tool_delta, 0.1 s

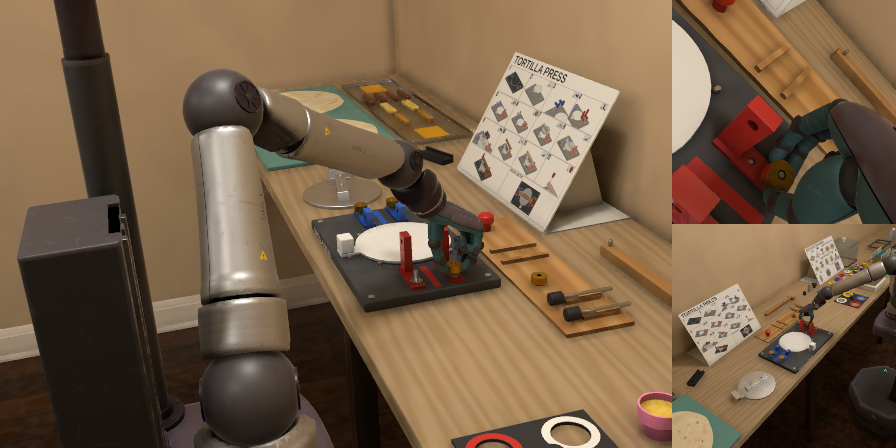R 157 635 1304, -2 100 0, 89 2 45, 19, tips 15 29 124, 24 63 124, 6 63 124, -10 41 62, -21 40 56. Base. Camera 682, -3 39 92, 100 7 0

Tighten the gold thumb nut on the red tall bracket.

R501501499499500561485t504528489i498488497m499487495r500500497l500500498 B500500500
